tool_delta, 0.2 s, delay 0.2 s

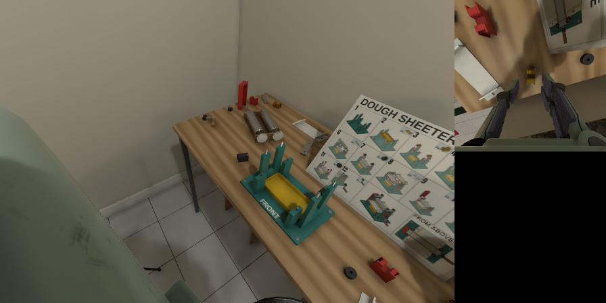R 490 478 64, 0 100 -1, 97 0 26, 42. Base. Head 41 44. Camera 1352, 0 69 73, 100 0 0

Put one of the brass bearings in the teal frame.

R500500505500500500500 B500500500
